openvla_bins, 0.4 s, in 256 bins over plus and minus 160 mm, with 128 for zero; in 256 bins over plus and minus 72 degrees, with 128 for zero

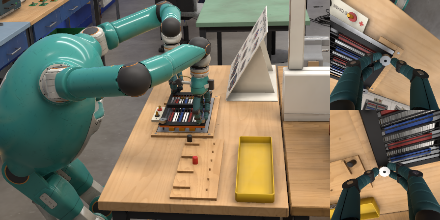R 118 24 1804, 5 92 39, 35 -38 86, 19, tips 0 -21 145, 12 13 146, -12 16 147. L 36 -82 2068, 6 92 39, -32 -36 88, 18, tips 0 21 145, 12 -15 147, -12 -13 146. Base. Camera 779, -6 -92 -39

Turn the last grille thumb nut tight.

128 128 128 128 109 120 60 128 126 128 128 136 128 128 132 128 128 127 127 127 108 120 46 128 129 127 128 127 128 128 126 128 128 128 128
